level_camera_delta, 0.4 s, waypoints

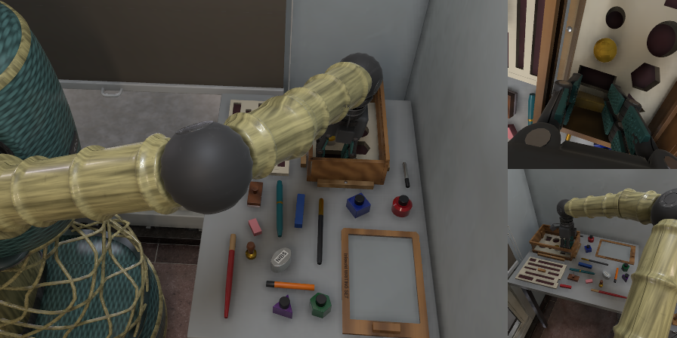R 157 1027 849, -12 99 1, 99 12 -7, 43. Camera 1074, -1 78 62, 100 1 0

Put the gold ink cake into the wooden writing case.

R500500500500502500515
